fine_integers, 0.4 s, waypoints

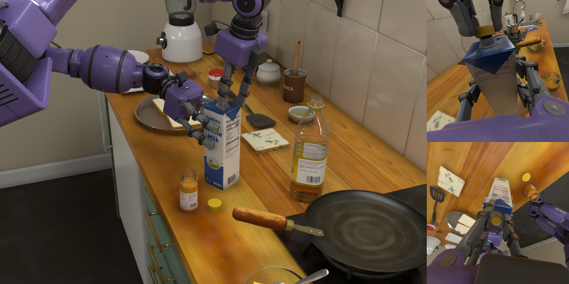R 457 -486 254, 7 23 -97, -95 30 0, 24. L 465 -463 154, -30 -91 -27, -95 31 0, 67. Camera -584 -923 763, 79 36 -49, 42 -91 0
45746,-48571,25418,-17422,23705,2149,2439,46474,-46315,15377,11419,-15682,8557,6654

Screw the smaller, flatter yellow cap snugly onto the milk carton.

45935,-48079,25353,-18491,25179,188,0,46445,-46380,15368,11425,-15696,8581,6293
